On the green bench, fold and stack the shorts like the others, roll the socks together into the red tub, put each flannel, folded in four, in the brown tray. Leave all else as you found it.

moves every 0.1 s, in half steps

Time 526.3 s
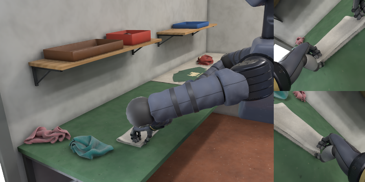C519 R526658576480597510412478541021t515528625i521564625m504564625r487565622l472567609e622586599 L499658524484598514573521435021t516472624i521434625m504436625r487436622l472435609e502583432

R505502497494500488500t500499500i500503500m500503500r500503500 L505500495492500490500l500494500
R507502497494500488500t500495500i500506500m500506500r500506500l500506500 L507500495492500490500t499505500i500495500m500494500r500494500l500493500
R507502497494500490500t500498500i500502500m500502500r500503500l500503500 L505502495494500492500i500497500l500496500
R507502497496500491500t500494500i500506500m500506500r500506500l500505500 L505502495494500492500t500505500i500495500m500495500r500495500l500494500
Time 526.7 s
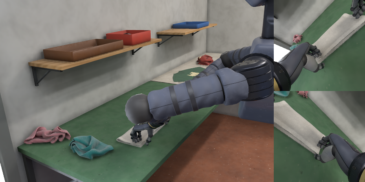C519 R528658575487599505410486542029t515525625i521569625m504569626r487570622l472572609e621584600 L501658523490599509574513434031t515476624i521430625m504430625r487430622l472428609e501581432

R507502497497500493500i500504500m500504500l500504500 L505502495495500495500
R505502497499500496500 L503502497497500497500t500503500
L502502498
hold
hold
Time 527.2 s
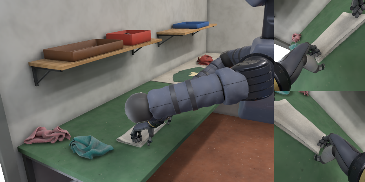C519 R529658575490599505410489542037t515521625i521573625m504573626r487574622l472576609e620583600 L502658522492599506575510434037t515479624i521427625m504427625r487426622l472424609e501580433

R500478500498496498500t500498500i500501500m500502500r500502500l500502500 L500482500498500498500t500501500i500499500m500499500r500499500l500499500
R502456500497492495500t500497500i500503500m500503500r500503500l500503500e508460512 L500460498t500502500i500498500m500498500r500498500l500498500
R504450499497490495500e511450515 L499450496498502498500
R505458495499486496500 L500454492497502497500
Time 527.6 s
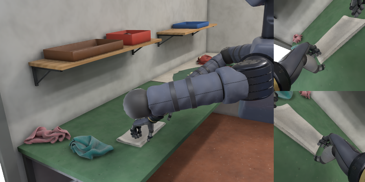C519 R529651575493600503408492538042t515518625i521575625m504576626r487576622l472578609e621577602 L502651522494600506574508434040t515481624i521425625m504425625r487425622l472423609e500575431

R504464493499482496500 L498456489497504497500
R503470486499476496500t500499500m500501500r500501500 L498458483498506498500e495460476
R505470477498472498500 L496460472498508498500e496456464
R505468466500470498500i500501500l500501500 L492458461497508497500
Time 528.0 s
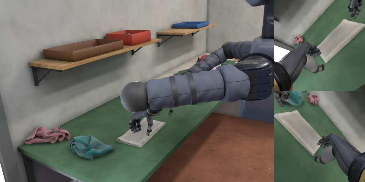C519 R530643572495600501403495522044t515517625i521576625m504577626r487577622l472579609e623571603 L501642518496600504572506431041t515481624i521425625m504425625r487425622l472422609e499568426

R506468456501470496500 L491456451497508497500
R504472448499468496500t500499500 L488456444498508498500
R501474439499466496500 L485458437498508498500
R502478435499466496500m500501500r500501500l500501500 L484460433497510497500
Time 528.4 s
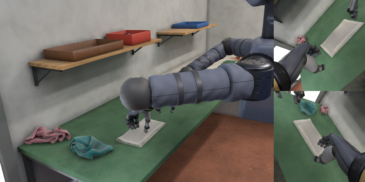C519 R531637561497600501400497499045t514517625i521577625m504577626r487577622l472579609e621566603 L499632506497600503568504426041t515481624i521425625m504425625r487425622l472422609e500561411

R503482433499464496500e473468494 L485462431497510495500e524460421
R501488431499464496500e465468492 L486464433497510495500
R499494432500464498500 L487468440497508497500
R498500434500464498500 L488472444498506500500
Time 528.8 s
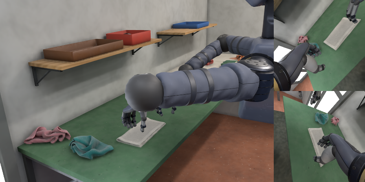C519 R532634548500600500403500476046t514516625i521577625m504578626r487578622l472580610e614561602 L496624494500600501563501422041t515481624i521425625m504425625r487425622l472422609e506555395

R496502436498464500500 L491474451498506500500
R496502438498464500500 L490474453500506500500
R496504438500464500500 L492478455500506500500
R494504437500466500500 L491480457500506500500
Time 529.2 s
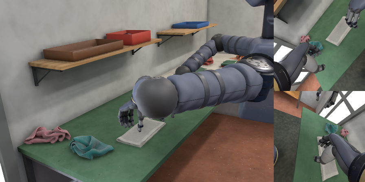C519 R531634533500600500415500447046t514516625i521577625m504578626r487578622l472580610e605560598 L494618482500600501559501419041t515481624i521425625m504425625r487425622l472422609e513554383

R494504437500470500500 L490482461498506500500
R493504439500470500500 L492484463498506500500
R492506443498472500500e455488472 L493486466
R492508445498474500500 L493488468500504500500
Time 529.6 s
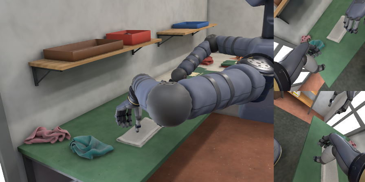C519 R529634520500600500429500430046t514516625i521577625m504578626r487578622l472580610e596559592 L492614474500600500556500417041t515481624i521425625m504425625r487425622l472422609e518555375

R490508444500474502500 L494492470500504498500
R491508447500476500500 L494494472500504498500
R491508449500478500500 L494494474500504500500
R492508453500478500500 L495496476500504500500
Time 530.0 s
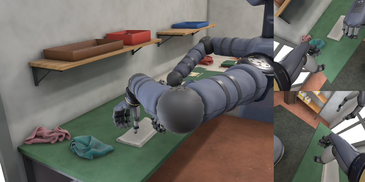C519 R527636508500600500443500418046t514516625i521577625m504578626r487578622l472580610e587561586 L491612467500600500553500415041t515481624i521425625m504425625r487425622l472422609e523556369

R496506470 L497498485
L499500496
R500502502500500502500
hold
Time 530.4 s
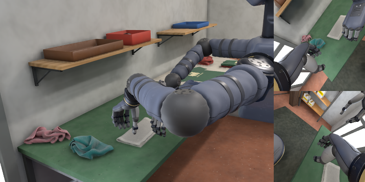C519 R527636504500600500447500415046t514516625i521577625m504578626r487578622l472580610e585562584 L490611465500600501552500415041t515481624i521425625m504425625r487425622l472422609e525556368

hold
hold
B503500500
B513500500
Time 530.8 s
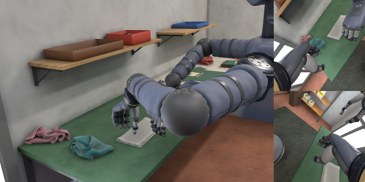C519 R526636505500600500448500415046t514516625i521577625m504578626r487578622l472580610e585563584 L490611466500600500552500415041t515481624i521425625m504425625r487425622l472422609e524556368

B528500500
B542500501
R490508506498500498500 B552500501
B558500501
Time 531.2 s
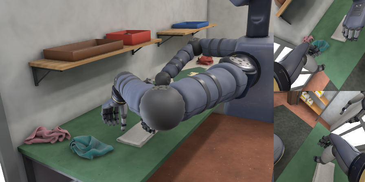C519 R513636513500600500448500415046t514516625i521577625m504578626r487578622l472580610e571563593 L477611474500600500552500415041t515481624i521425625m504425625r487425622l472422609e511556376

B560500500
R502500498 B559500500
B554500500
B545500501
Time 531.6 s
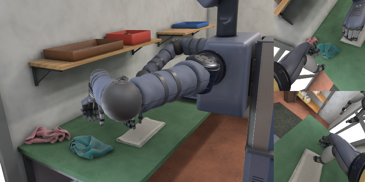C519 R491636526500600500448500415046t514516625i521577625m504578626r487578622l472580610e550563606 L455611488500600500552500415041t515481624i521425625m504425625r487425622l472422609e490556390

B532500501
B518500500
hold
hold
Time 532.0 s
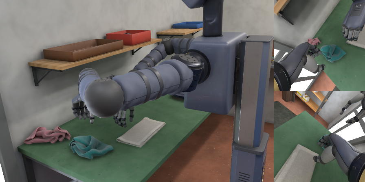C519 R483636531501600500448500415046t514516625i521577625m504578626r487578622l472580610e542563611 L447611492501600500552500415041t515481624i521425625m504425625r487425622l472422609e482556394

hold
hold
hold
hold
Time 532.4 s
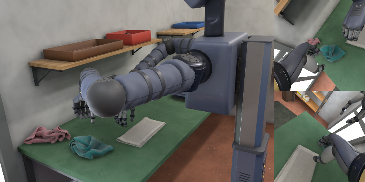C519 R484636531500600500448500415046t514516625i521577625m504578626r487578622l472580610e542563611 L448611492500600500552500415041t515481624i521425625m504425625r487425622l472422609e482556394

hold
hold
R501512494502500498500m500499500r500499500l501499500
R501526488t501501500i500499500m500498500
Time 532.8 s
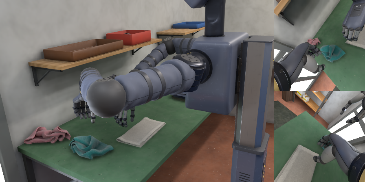C519 R484637531500600500448501415046t514516625i521577625m504578626r487578622l472580610e542563610 L448611492500600500552500415041t515481624i521425625m504425625r487425622l472422609e482556394

R501534486505500497500
R501536486505500497500t500502500r500498500l500498500
R503538486507498497500i500499500m500499500
R503542486507498497500r500498500l500498500
